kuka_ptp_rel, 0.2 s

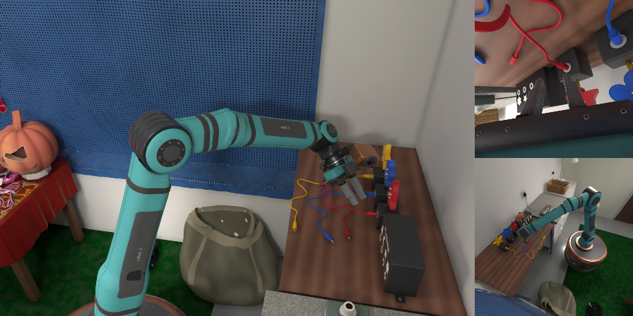R joints -20 17 96 -50 68 102, 843 103 86, 34 -63 -70, 88 47 1, 32. Base. Camera 287 -709 873, 18 81 -56, 97 -23 -3

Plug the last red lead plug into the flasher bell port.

PTP_REL {A1 0.58, A2 0.31, A3 -0.41, A4 1.38, A5 4.97, A6 4.60}
